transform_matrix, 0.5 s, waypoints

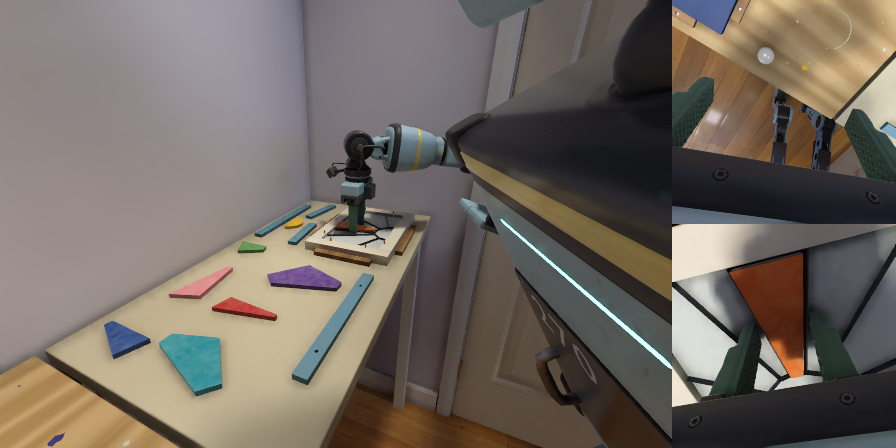R 321 -565 32, 0 1 -100, -34 -94 -1, 41. L 523 207 272, 0 0 -100, 0 -100 0, 110. Base. Camera 306 192 336, 9 -92 -37, -100 -9 -1
right matrix: 0.940 -0.342 0.000 0.321 -0.342 -0.940 0.008 -0.565 -0.003 -0.008 -1.000 0.032; gripper: 0.041
left matrix: 1.000 0.001 0.001 0.523 0.001 -1.000 -0.001 0.207 0.001 0.001 -1.000 0.272; gripper: 0.110
base: 0.000 0.000 0.000

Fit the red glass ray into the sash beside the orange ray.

right matrix: 0.940 -0.342 -0.001 0.322 -0.342 -0.940 0.009 -0.563 -0.004 -0.008 -1.000 0.059
